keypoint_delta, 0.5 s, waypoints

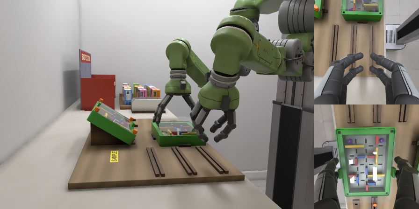R 78 191 921, 1 99 -11, -99 -1 -15, 126, tips 18 -75 147, 18 74 146, -18 80 144, -18 -80 144. L 140 169 653, -7 91 42, 99 1 15, 16, tips 18 16 146, 18 -16 146, -18 -16 146, -18 15 147. Base. Camera 277, 0 15 99, 100 -2 0

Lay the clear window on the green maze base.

R500502497500500500500499500t500500500i500500500m500451509r500549509 L500500500496500500505500501t500500500i500500500m500500500r500500500 B500500500
